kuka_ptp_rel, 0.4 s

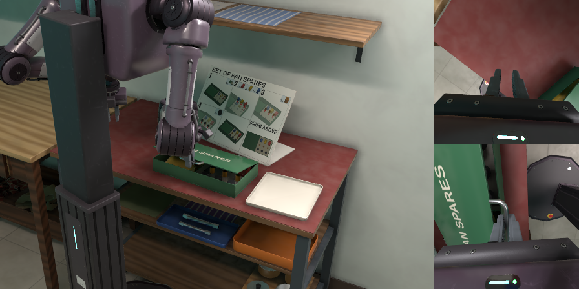R joints -21 12 -47 105 41 -71 85, 261 -47 878, 14 2 -99, -97 -20 -14, 8. L joints -52 7 9 129 -5 -69 56, 222 311 940, 14 16 -98, 77 -64 1, 20. Torso joints 938. Base. Camera -776 -1047 1702, 68 57 -46, 66 -75 3

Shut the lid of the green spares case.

R: PTP_REL {A1 -0.10, A2 -3.44, A3 3.44, A4 -5.15, A5 -3.32, A6 -0.35, A7 -0.39}
R: GRIP(0.3)
